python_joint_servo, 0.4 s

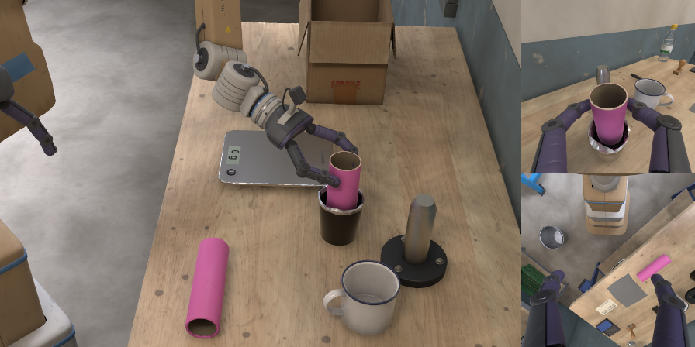R joints 132 -13 -96 89 -73 41 105, 283 27 330, 0 0 -100, 0 100 0, 126, tips 0 -74 146, 0 74 147. L joints 17 82 -78 111 50 -30 161, 427 521 148, 93 19 -32, 20 -98 0, 46, tips 0 33 146, 0 -30 146. Torso joints 649. Camera 1021 -185 894, -58 51 -64, 67 75 0
right.servo_j([2.300, -0.229, -1.684, 1.545, -1.279, 0.711, 1.840])
right.gripper.move(0.126)
right.move_thumb(0.000, -0.074, 0.146)
right.move_index(0.000, 0.074, 0.147)
left.servo_j([0.295, 1.425, -1.353, 1.930, 0.866, -0.523, 2.805])
left.gripper.move(0.046)
left.move_thumb(0.000, 0.033, 0.146)
left.move_index(0.000, -0.030, 0.146)
torso.move(0.649)

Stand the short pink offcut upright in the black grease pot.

right.servo_j([2.299, -0.228, -1.683, 1.546, -1.280, 0.710, 1.841])
left.servo_j([0.269, 1.345, -1.362, 1.832, 0.893, -0.488, 2.800])
left.gripper.move(0.031)
left.move_thumb(0.000, 0.023, 0.144)
left.move_index(0.000, -0.014, 0.142)
